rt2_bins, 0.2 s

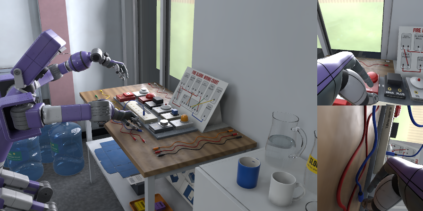R 654 -91 825, 55 -66 -50, 77 64 0, 5, tips 15 32 124, 15 62 125, 6 43 74, -10 40 66. L 715 259 1011, 30 -47 -83, -90 -42 -9, 7, tips 15 -31 125, 16 -62 126, 6 -44 74, -10 -40 66. Base. Camera 63 -1528 1552, 42 83 -36, 90 -44 1

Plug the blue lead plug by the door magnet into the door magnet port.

0 126 127 121 128 128 128 252 128 127 128 127 128 128 128 128 129 128 128 128 128 128 128 128 128 128 236 128 128 128 128 128 128 128 128 128 128 128 128 128 128 128
